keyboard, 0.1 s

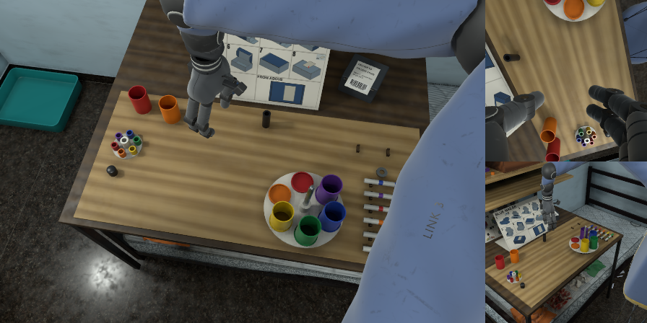R -77 747 497, 0 100 -1, -53 -1 -85, 63, tips 0 -43 176, 15 42 179, -15 42 178. Base. Camera 1797, -1 90 44, 100 1 0

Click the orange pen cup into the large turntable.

> a18 f7 w18 e1
